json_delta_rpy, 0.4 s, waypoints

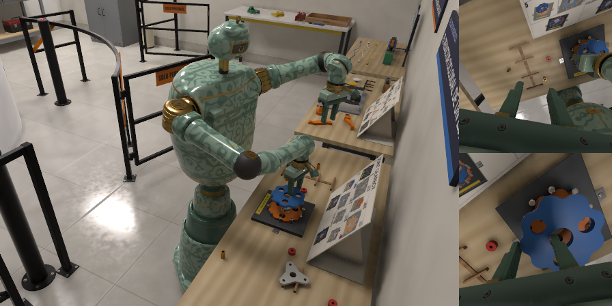R 398 56 99, 0 1 -100, -8 -100 -1, 50. L 399 246 350, 0 0 -100, -31 -95 0, 41. Base. Camera 877 -963 968, -53 65 -54, 76 65 4

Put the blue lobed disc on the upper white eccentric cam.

{"right": {"position": {"x": 1.0, "y": -2.8, "z": -15.5}, "rotation": {"roll": -0.6, "pitch": -0.3, "yaw": -0.5}, "grip": 0.37}, "left": {"position": {"x": -0.1, "y": 0.0, "z": 0.0}}}
